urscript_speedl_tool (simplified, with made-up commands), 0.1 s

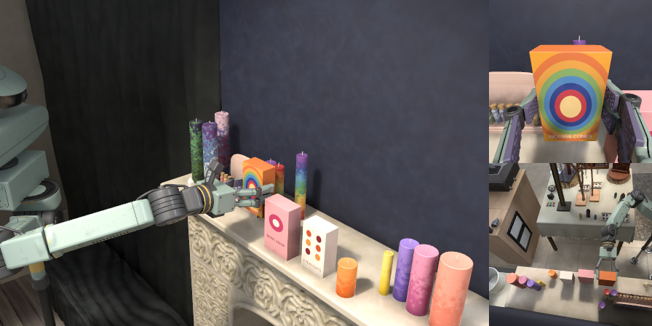R 25 564 1096, 77 14 62, 63 0 -78, 73. Camera 1734, 0 42 91, 100 0 0

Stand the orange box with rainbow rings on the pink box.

speedl(in_tool([0.063, 0.000, -0.009, 0.00, 0.00, 0.00]), a=5)
rq_move(104)
